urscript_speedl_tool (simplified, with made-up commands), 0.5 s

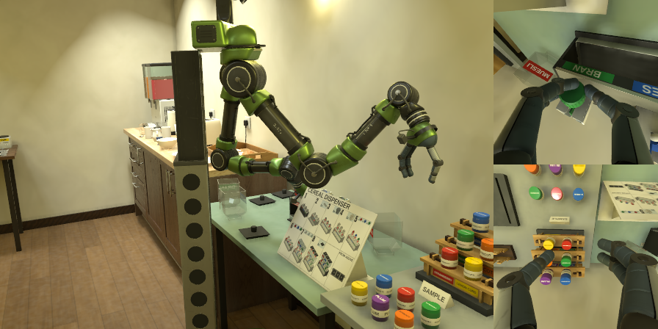R 488 333 1272, 0 100 1, -51 -1 86, 65, tips 0 -41 145, 12 40 146, -12 40 146. L 297 602 1803, 68 72 -17, -18 39 90, 19, tips 0 20 145, 12 -4 141, -12 -29 147. Base. Camera 1494, -1 22 98, 100 4 0

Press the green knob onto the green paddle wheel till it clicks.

right: speedl(in_tool([0.000, 0.000, 0.000, 0.00, 0.00, 0.00]), a=5)
right: rq_move(124)
right: set_thumb([0.000, 0.000, 0.000])
right: set_index([0.000, 0.000, 0.000])
right: set_middle([0.000, 0.000, 0.000])
left: speedl(in_tool([-0.038, 0.008, 0.025, -0.01, -0.01, -0.01]), a=5)
left: rq_move(247)
left: set_thumb([0.000, 0.000, 0.000])
left: set_index([0.000, 0.000, 0.000])
left: set_middle([0.000, 0.000, 0.000])
set_base([0.000, 0.000, 0.000])
